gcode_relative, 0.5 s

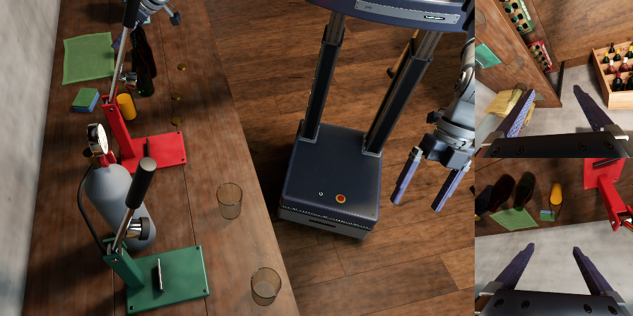R 437 -751 345, 11 -67 -73, 99 16 0, 80. L 730 49 312, 49 -9 -87, -20 96 -21, 80. Camera 1151 -199 932, -55 -17 -82, -28 96 -1

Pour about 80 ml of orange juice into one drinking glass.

T1 G91 G1 X0.2 Y-0.1 Z-51.7 A0.9 B0.2 C0.0 S80.0
T2 G91 G1 X0.0 Y0.3 Z-51.5 A0.1 B0.8 C0.0 S80.0
